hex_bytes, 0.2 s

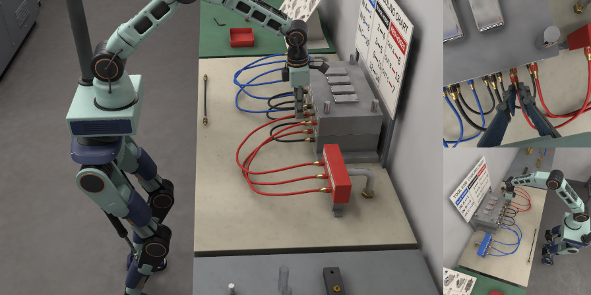R 229 957 1416, 8 100 -1, 2 -1 -100, 9. Base. Camera 1095, -2 61 79, 100 3 0

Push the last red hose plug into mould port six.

87480480180B817803FF3800800800
